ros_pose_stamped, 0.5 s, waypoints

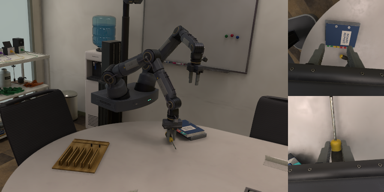R 554 -177 39, 0 0 -100, -62 -79 0, 25. L 508 98 333, 0 0 -100, 95 -31 0, 52. Base. Camera 1500 -1588 836, -61 73 -30, 76 65 5
right_pose: {position: {x: 0.5543, y: -0.1773, z: 0.0387}, orientation: {x: 0.945, y: -0.327, z: 0.000, w: 0.001}}
right_gripper: {position: 0.0248}
left_pose: {position: {x: 0.5082, y: 0.0976, z: 0.3333}, orientation: {x: 0.810, y: 0.587, z: -0.002, w: 0.000}}
left_gripper: {position: 0.0521}
base: {forward: 0.0000, left: 0.0000, turn_left: 0.000}

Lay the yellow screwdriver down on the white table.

right_pose: {position: {x: 0.5552, y: -0.1782, z: 0.0214}, orientation: {x: 0.946, y: -0.324, z: 0.000, w: 0.000}}
right_gripper: {position: 0.0000}
left_pose: {position: {x: 0.5083, y: 0.0980, z: 0.3335}, orientation: {x: 0.810, y: 0.586, z: -0.002, w: 0.000}}
base: {forward: -0.0002, left: 0.0000, turn_left: 0.000}
